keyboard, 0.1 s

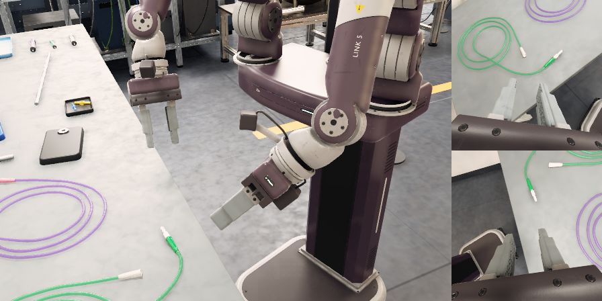R -142 427 740, 11 90 -43, -95 -3 -31, 38. L -17 441 526, -72 69 0, 31 33 89, 34. Base. Camera 570, -2 53 85, 100 4 0

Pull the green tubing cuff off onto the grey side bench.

R> d2 f6 s15 q1 L> a9 f4 w3 k1 e4 l1
